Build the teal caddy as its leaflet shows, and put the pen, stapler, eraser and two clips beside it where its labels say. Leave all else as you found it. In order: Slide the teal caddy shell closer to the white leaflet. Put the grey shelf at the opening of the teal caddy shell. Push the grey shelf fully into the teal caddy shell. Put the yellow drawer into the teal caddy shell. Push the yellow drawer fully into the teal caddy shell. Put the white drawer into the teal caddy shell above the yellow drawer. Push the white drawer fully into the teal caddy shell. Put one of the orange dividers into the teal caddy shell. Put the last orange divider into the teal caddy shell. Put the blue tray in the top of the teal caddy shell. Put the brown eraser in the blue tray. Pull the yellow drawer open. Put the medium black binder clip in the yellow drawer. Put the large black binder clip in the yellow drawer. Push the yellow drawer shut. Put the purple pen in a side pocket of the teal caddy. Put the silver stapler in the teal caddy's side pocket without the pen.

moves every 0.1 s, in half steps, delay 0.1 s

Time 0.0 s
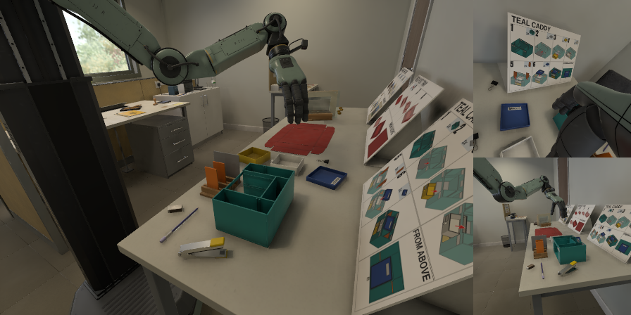C525 R543541420508599509510509401115t519487648i527625649m505626650r484626645e450503423

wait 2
Ri501500500m501500500r500488501
Ri502500500m502500500r500451492
Ri503500500m502500500r502431465
Rm502500500r503443438
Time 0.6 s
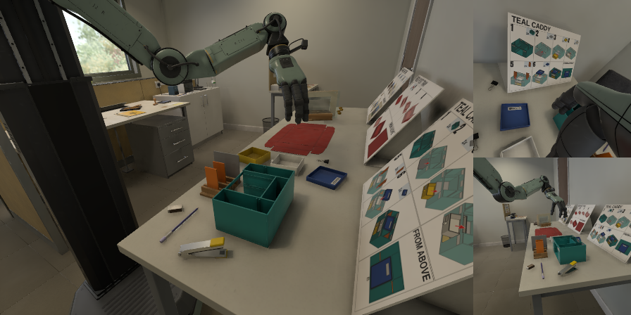C525 R543541420508599509510509401115t519487648i529625649m507626650r483573633e450503423

Rr504475447
hold
Rr500500492
hold
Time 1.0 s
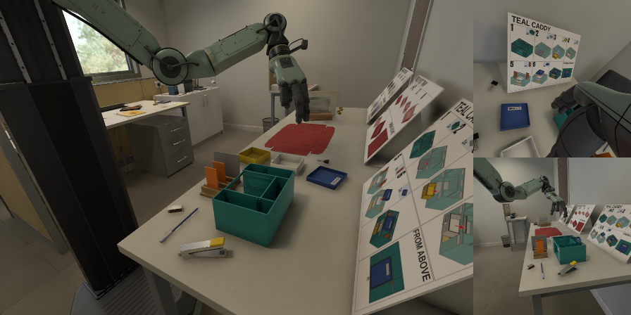C525 R543541420508599509510509401115t519487647i530625649m508626650r487548581e450503423

B500500499
B500500496
B500500492
B500500489
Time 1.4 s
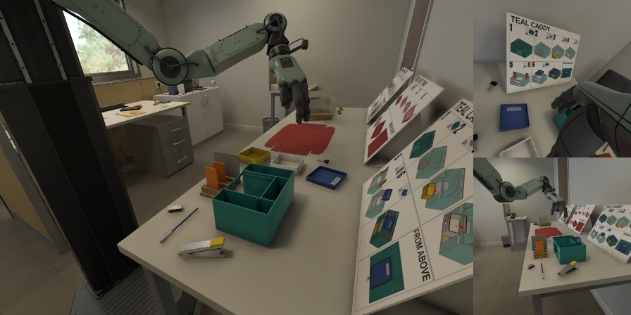C525 R543541417508599509509509401115t519487647i530625649m508626650r487548580e450503422

B499500485
B499500481
B499500477
R499500498 B499500474
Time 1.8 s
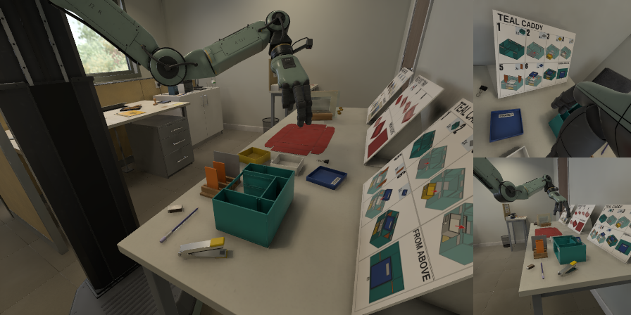C525 R542541408509599509504509400115t519487647i530625649m508626650r487548580e450503418

B499500471
R500500498 B499500468
B499500464
B499500461
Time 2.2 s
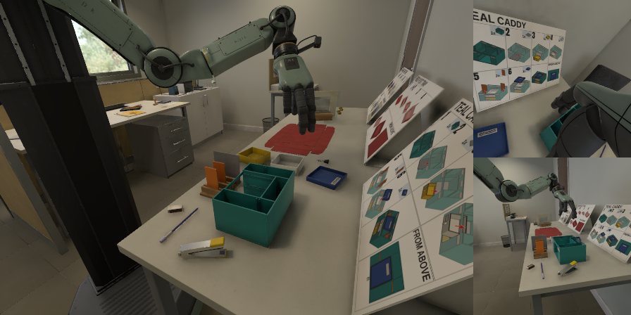C525 R540541391509599508494509401115t519487647i530625649m508626650r487548580e449503410

B499500458
B499500455
B498500452
B498500449
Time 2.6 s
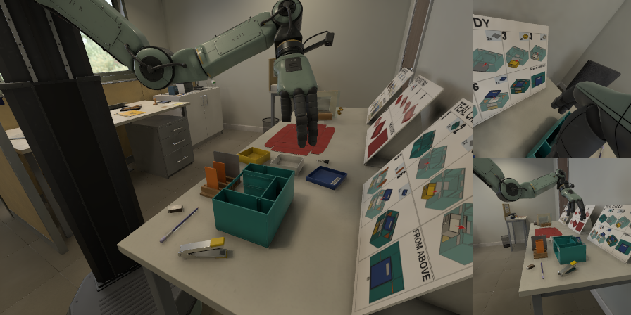C525 R535541368510599507480509402115t519487647i530625649m508626650r487548580e447503399

R498498500 B498500446
B498500444
B498500443
B498500440
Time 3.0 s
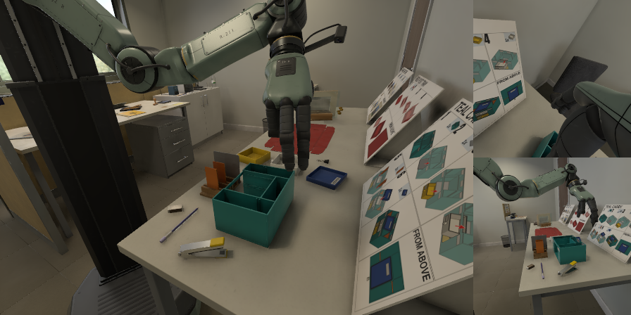C525 R523540341511599505464509407115t519487647i530625649m508626650r487548580e442503386

B498500438
B498500436
B498500434
B498500433
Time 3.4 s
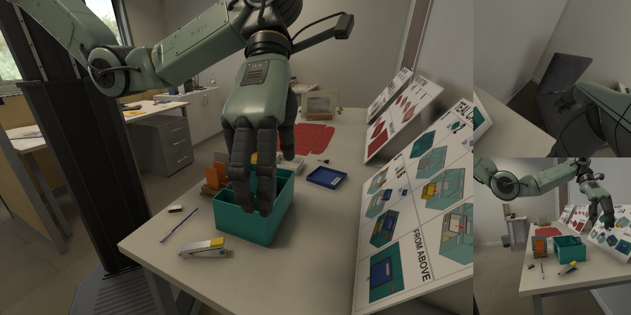C525 R505540312512599503447509416115t519487647i530625649m508626650r487548580e434503372

R498500500 B498500432
B498500431
B498500430
R500500500 B497500429
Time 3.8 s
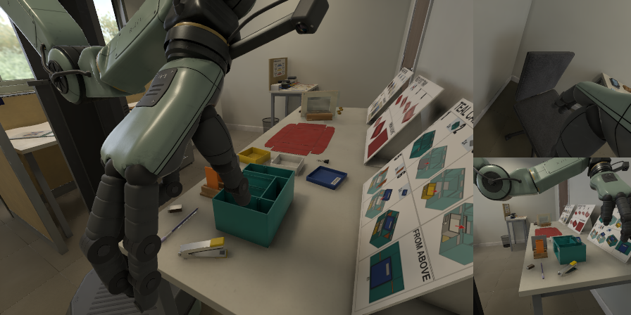C525 R475541283512599500428509431115t519487647i530625649m508626650r487548580e422503360

B497500428
B498500428
B498500428
B497500429
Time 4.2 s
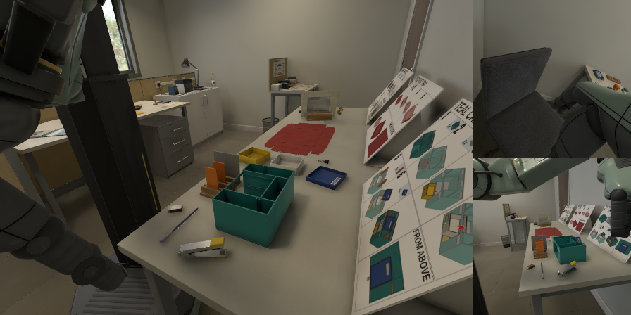C525 R447541265512599497416509446115t519487647i530625649m508626650r487548580e408503349

B497500429
B498500429
B498500430
B498500431
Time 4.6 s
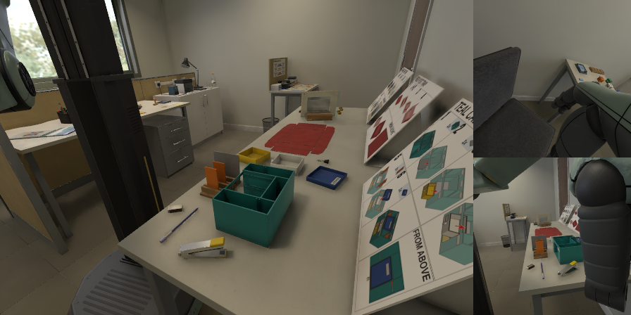C525 R411541252511599495407509465115t519487647i530625649m508626650r487548580e391503343

B498500431
B498500432
B497500435
B497500436
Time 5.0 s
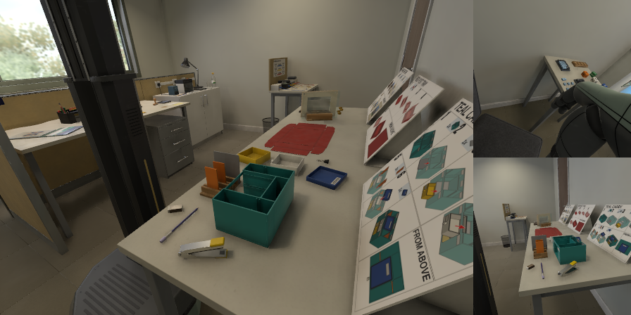C525 R371541247510599492401509488115t519487647i530625649m508626650r487548580e375503340

B498500438
B498500439
B498500441
B498500444
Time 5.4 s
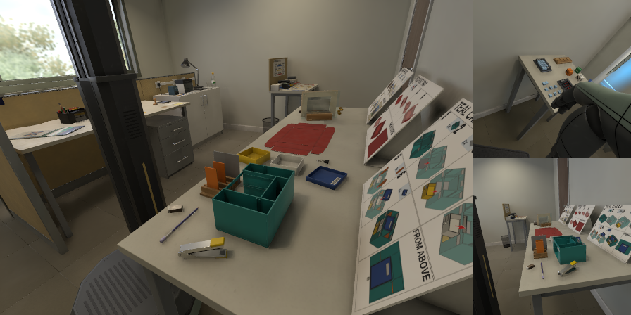C525 R343541249508599491400509504115t519487647i530625649m508626650r487548580e360503340

B498500447
B498500449
B499500451
B499500454
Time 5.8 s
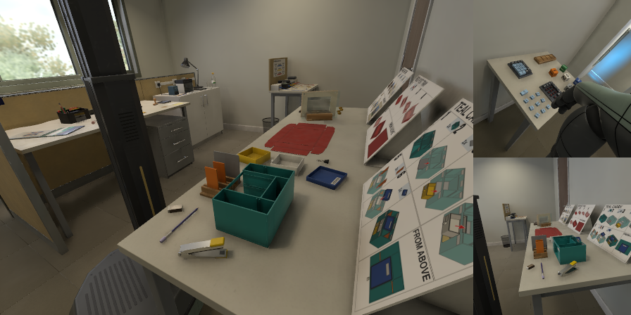C525 R314541256507599489403509521115t519487647i530625649m508626650r487548580e347503343

R500500498 B498500457
B498500461
B499500464
B499500467
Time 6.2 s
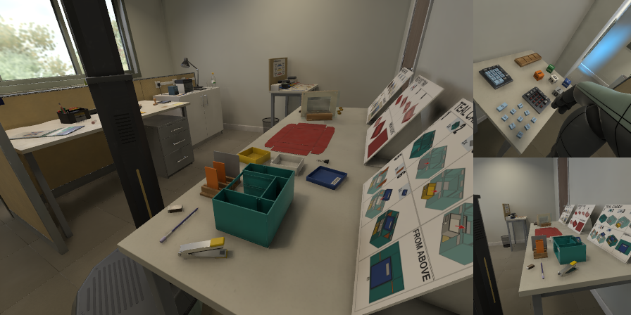C525 R297540263505599489405509531115t519487647i530625649m508626650r487548580e338503346

R500500500 B499500470
B499500474
B499500477
R502500500 B499500481
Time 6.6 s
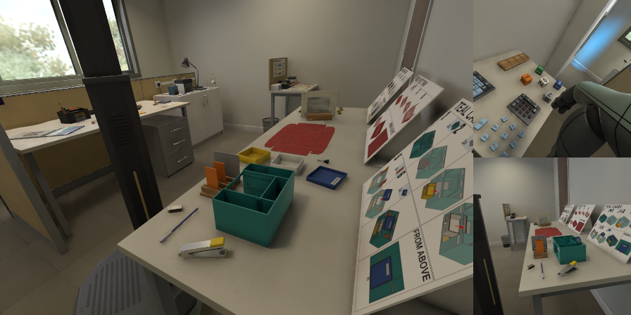C525 R283541270504599488409509540115t519487647i530625649m508626650r487548580e332503349

B500500484
R502500499 B500500488
B500500492
B499500496
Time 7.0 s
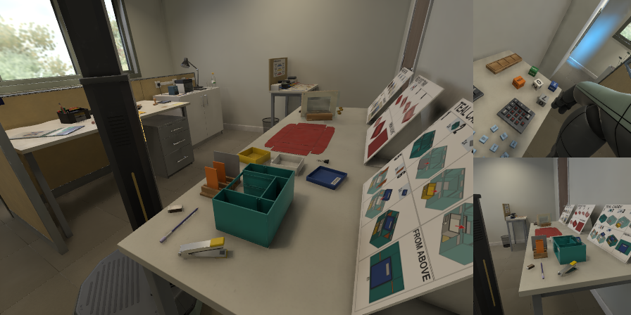C525 R278541273504599488410509543115t519487647i530625649m508626650r487548580e329503350

hold
B495500503
B489500507
B483500510
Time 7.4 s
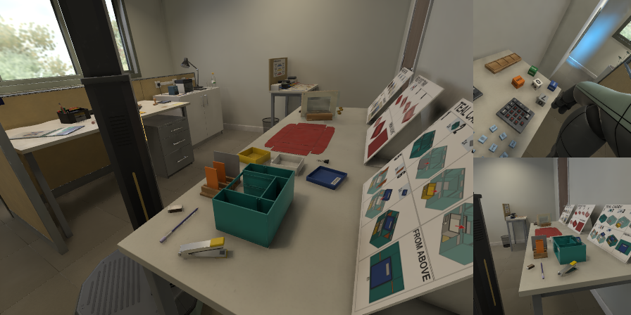C525 R283541273504599488410509542115t519487647i530625649m508626650r487548580e332503351

B478500513
B472500517
B466499520
B461499523
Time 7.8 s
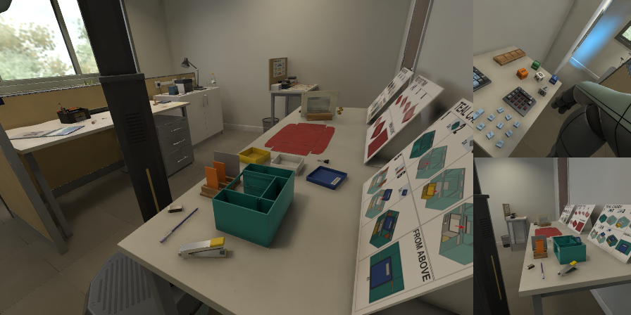C525 R300541273505599489408509537115t519487647i530625649m508626650r487548580e347503354

R504498501 B456499524
B452499526
B448499530
B445498532
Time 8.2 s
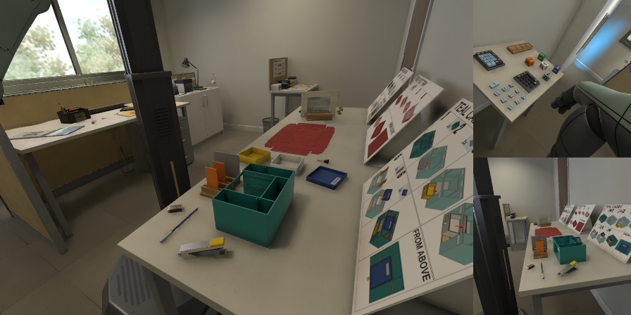C525 R332541277506599489405509530115t519487647i530625649m508626650r487548580e371503361

B442498534
B439498534
B438498535
B436498537
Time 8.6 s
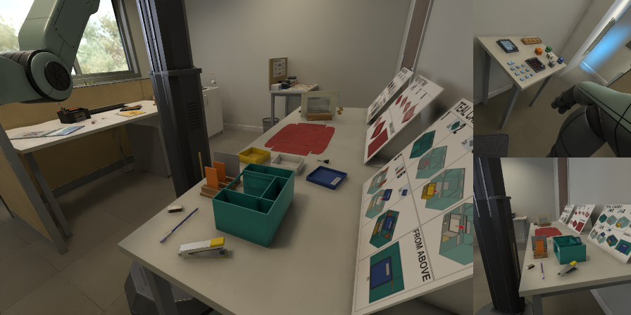C525 R372541286507599490402509519115t519487647i530625649m508626650r487548580e402503374

B435498538
B435498538
B436498538
B437498537
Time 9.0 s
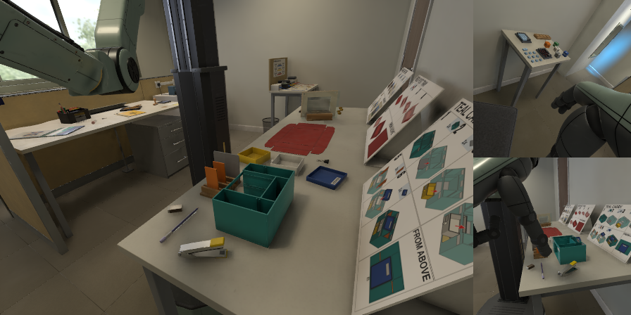C525 R414541300508599490401508508115t519487647i530625649m508626650r487548580e433503391

B438498536
B440498535
B442498533
R500500500 B445498531
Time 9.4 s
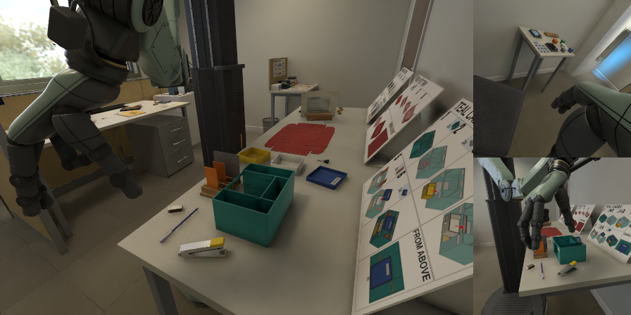C525 R451540317509599491400508497115t519487647i530625649m508626650r487548580e461503410

B449498529
B453498527
B458499523
B463499520
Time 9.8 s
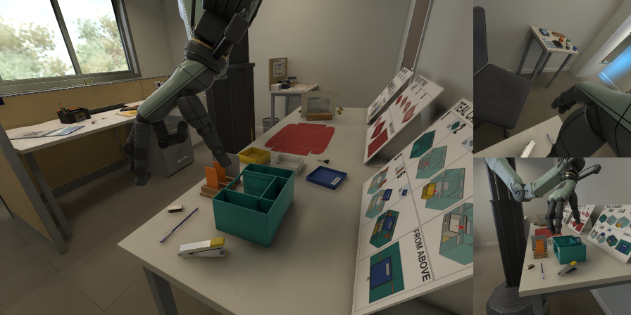C525 R479540334509599492401508489115t519487647i530625649m508626650r487548580e481503426

B468499518
R496502499 B473499516
B478499511
B484499508
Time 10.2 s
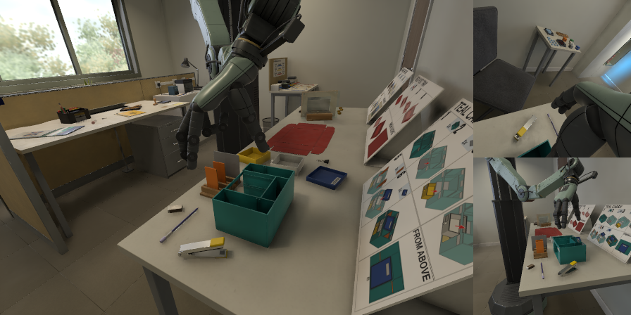C525 R494541345510599492402508484115t519487647i530625649m508626650r487548580e491503437

B490499505
R497500497
hold
hold
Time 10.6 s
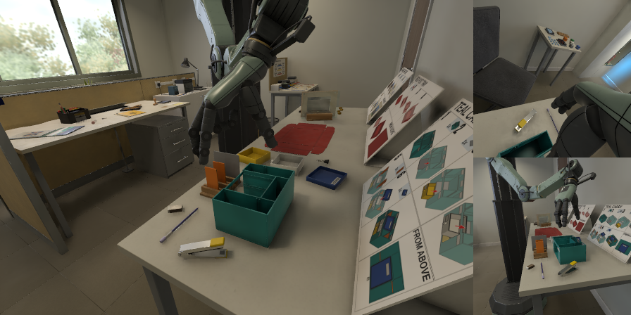C525 R496541347510599493402509483115t519487647i530625649m508626650r487548580e493503440

hold
hold
hold
hold
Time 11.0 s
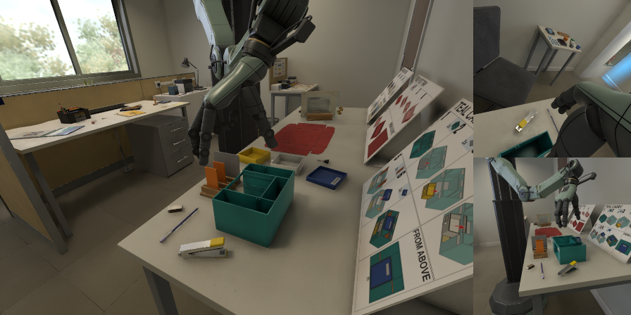C525 R497540347510599493402509483115t519487647i530625649m508626650r487548580e493503439

hold
R504512507496488499500 B500500500
R512524519492474498500
R516534529488464497500
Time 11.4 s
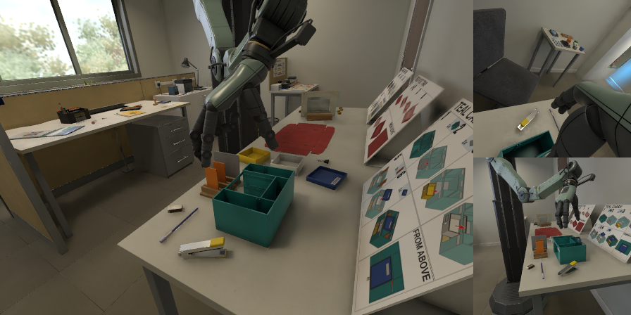C525 R498543348511599491404509473115t519487647i530625649m508626650r487548580e492508444

R517538531487458495500
R518544535485452494500
R519548538483448496500
R520550536483450494500
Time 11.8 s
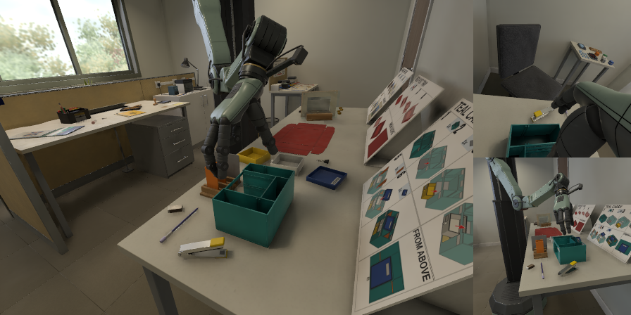C525 R502552356519597486420507441115t519487647i531625649m508626650r487548580e486520463

R520546534485452494500
R516538529485458494500
R513532524487466495500
R510524519491474496500
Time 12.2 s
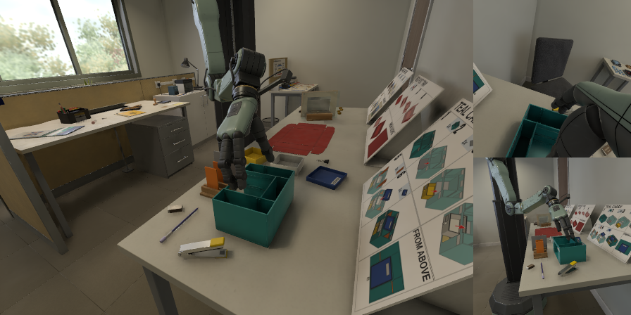C525 R506561362527595483443502418115t519487647i531625649m508626650r487548580e479527479

R507518514495482497500
R505510505496490499500
hold
R500500500
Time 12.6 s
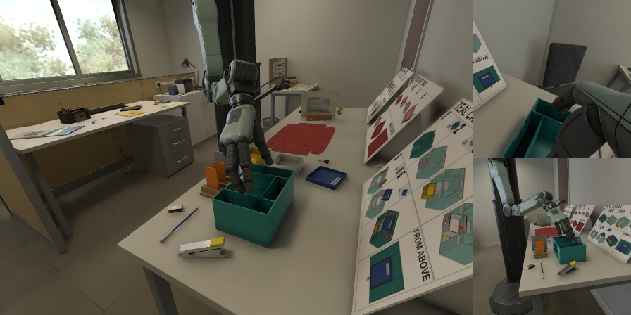C525 R508563364529594483451499413115t519487647i531625649m508626650r487548580e478528483

hold
R500502500
R498516501500500498500
R497532503
R498538501
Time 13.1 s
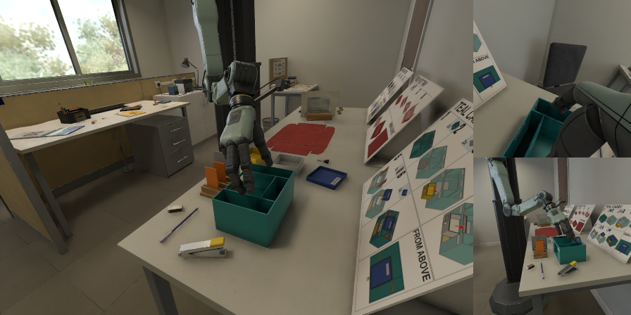C525 R507566364530594483451500413115t519487647i531625649m508626650r487548580e477528484

R498536501
R500530502
R500524500
R500514500
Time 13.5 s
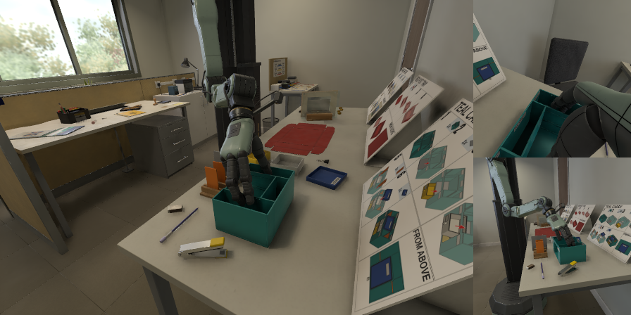C525 R507573364530594483451500413115t519487647i531625649m508626650r487548580e477528484

hold
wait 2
Rt500503501i500494501m500497500
Rt500507501i500491501m500493500
Rt500509501i500492501m500490500
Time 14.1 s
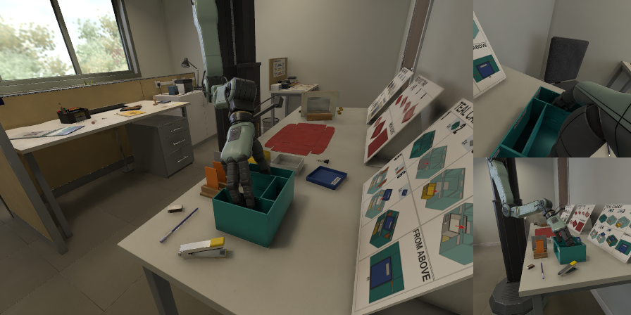C525 R507574364530594483451500413114t520489648i530621650m508624650r487548580e477528485

Rt500506501i500502500m500490500
Rt500507502i500496501m500498500
Rt500523503i499487502m500492500r500501497
Rt501539502i499478502m500484500r500500496
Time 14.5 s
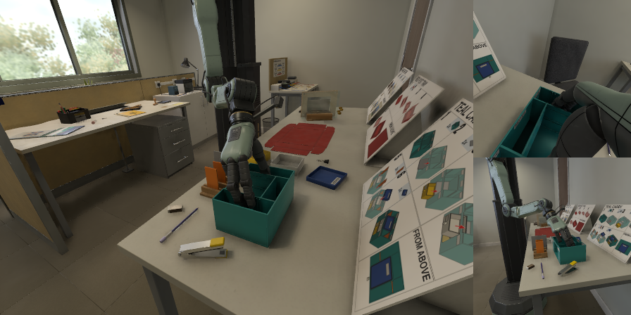C525 R507574364530594483451500413104t519495649i531618650m508618650r487548579e477528485

Rt502544501i499477502m500480500
Rt502542499i499476501m500478499r500500497
R506496500500502500500r500500497
R517490496500504500500r500500497
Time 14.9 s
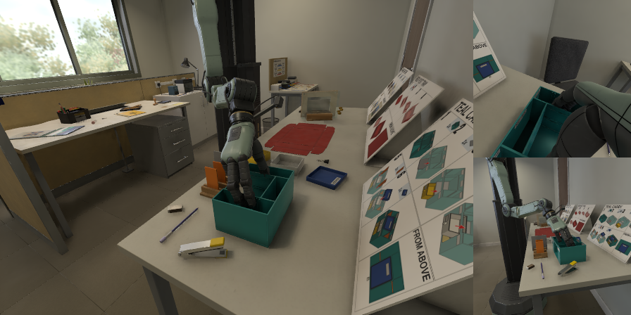C525 R508574364530594483450500413101t519497649i531617650m508618650r487548574e477528484

R534486494500508500500r500501497
R553492493500514500500t503541500i498476502r500501497
R570496493500518500500
R577496490500520500500r500501497
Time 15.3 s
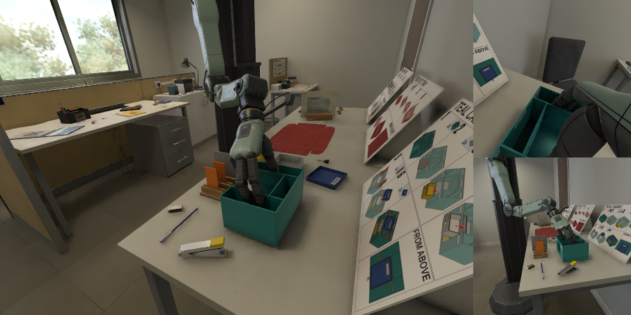C525 R518573362528594480442500419101t519497649i531617650m508618650r487549571e482527480

R577496488500520500500
R577498490500520500500
R570498493500518500500r499502499
R560496492500514500500
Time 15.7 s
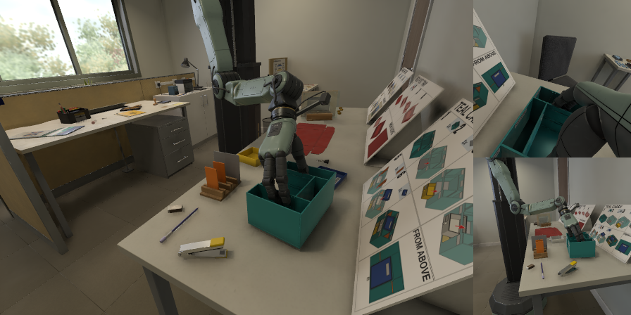C525 R535573360524594476430500429101t519497649i530617650m508618650r486551568e493522471

R543500494500510498500
R523506498500506498500
R510508500
R502504500
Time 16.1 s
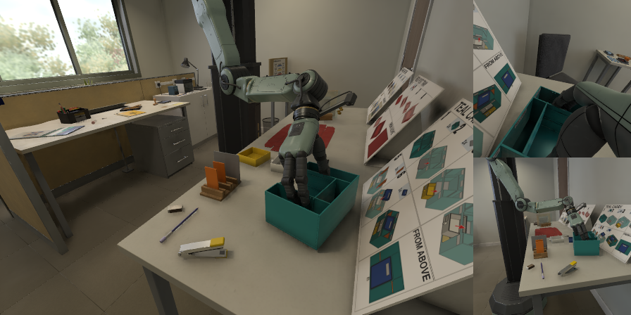C525 R541574359523594475426500433101t520497649i530617650m508618650r486552568e498519467

hold
hold
Rt501521502i499488502m500489500
Rt500501500i500500501m500500501
Rt500499500i500501500m500501500
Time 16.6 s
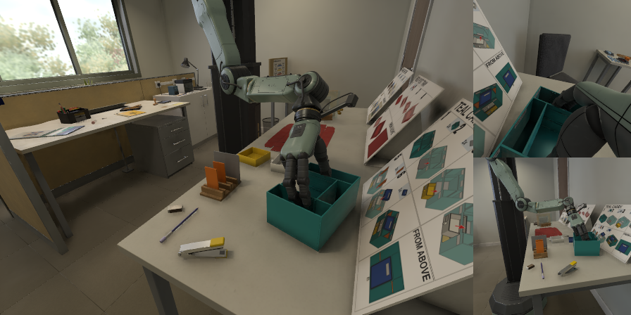C525 R541574359523594475426500432104t519495649i531619650m508619650r486552568e498519467

hold
Rt500500501i499500500m500501500
R500500500i500501500
Rt501498500i500505500m500505500r500500501
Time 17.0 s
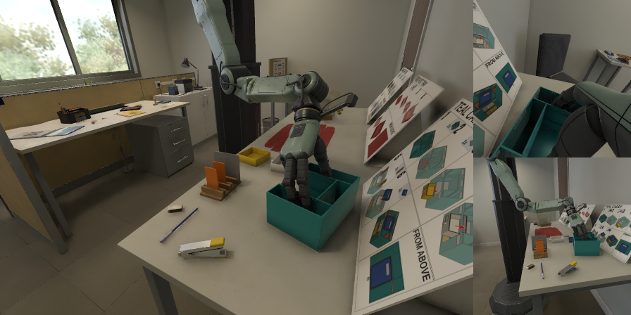C525 R541574359524594475426500432109t519492649i530620650m508620650r486552568e498519468

Rt501496499i500503500m500506500r500498505
Rt501495498i500504499r500499506
Rt501495499r500499506
Rt500498499r501499506
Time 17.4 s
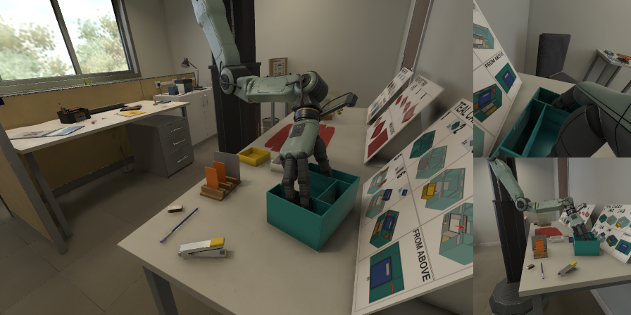C525 R541574359524594475426500432115t520487647i531624649m509626650r486551574e498519467

Rr501498505
Rr500498504
Rt500501501r500499502
hold
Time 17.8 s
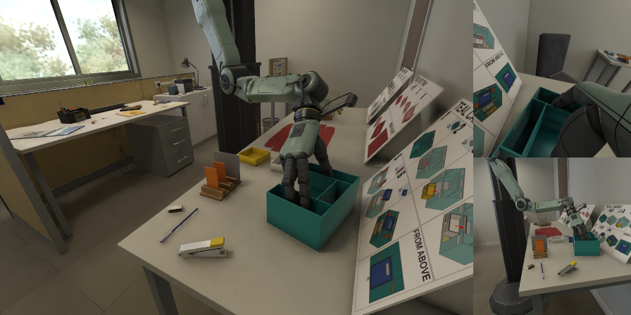C525 R541574359524594475426500432115t520486647i531625649m509626650r486548579e498519467

hold
R500486500
R500462500
R500448500
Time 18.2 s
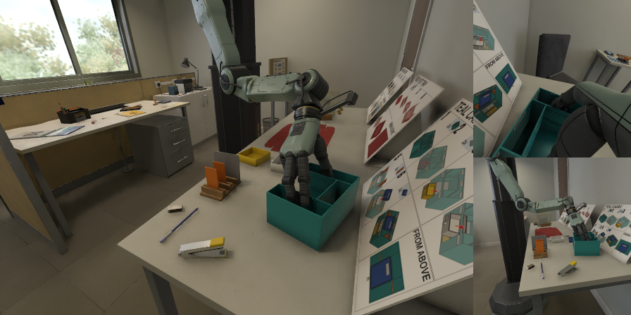C525 R541570359524594475426500432115t520487648i531624650m509626650r487548580e498519468

R500452500i500501500
R500466500
hold
hold
